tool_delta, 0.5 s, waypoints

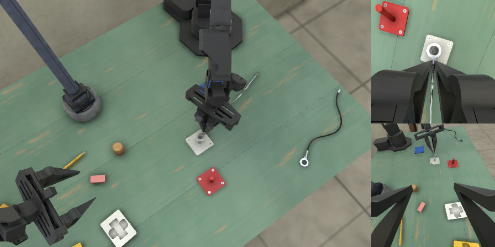R -228 705 151, 63 61 48, 58 5 -82, 66. L 44 859 345, -11 96 -26, -74 10 66, 6. Camera 916, -1 92 39, 100 1 0

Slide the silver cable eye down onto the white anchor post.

R500500500 L499503501500501500494
